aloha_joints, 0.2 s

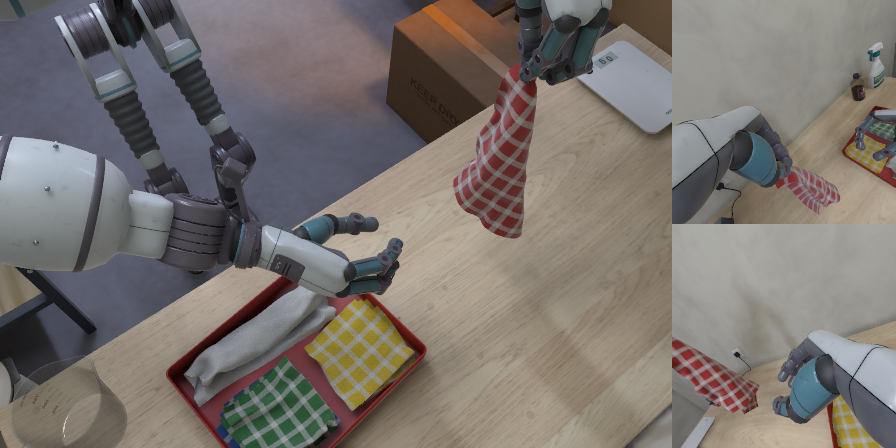R joints 141 39 -131 107 141 12 39, 787 37 1086, 0 91 -40, 100 0 -1, 26, tips 21 35 153, 30 81 155, 6 81 155. L joints 147 50 -95 92 92 -74 30, 800 230 1310, 1 -1 -100, -97 25 -1, 0, tips 19 -52 152, 28 -62 154, 6 -66 154. Torso joints 430. Base. Camera 1067 -233 1790, -41 29 -87, 58 81 0
[2.574, 0.865, -1.662, 1.608, 1.602, -1.284, 0.529, 0.00, 0.019, -0.052, 0.152, 0.028, -0.062, 0.154, 0.006, -0.066, 0.154, 2.468, 0.678, -2.282, 1.873, 2.461, 0.214, 0.687, 0.22, 0.021, 0.035, 0.153, 0.030, 0.081, 0.155, 0.006, 0.081, 0.155, 0.430, 0.000, 0.000, 0.000]

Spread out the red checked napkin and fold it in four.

[2.582, 0.860, -1.672, 1.618, 1.573, -1.300, 0.599, 0.00, 0.025, -0.084, 0.138, 0.029, -0.042, 0.144, 0.007, -0.054, 0.148, 2.470, 0.671, -2.284, 1.873, 2.466, 0.219, 0.687, 0.22, 0.021, 0.035, 0.153, 0.030, 0.081, 0.155, 0.006, 0.081, 0.155, 0.430, 0.000, 0.000, 0.000]
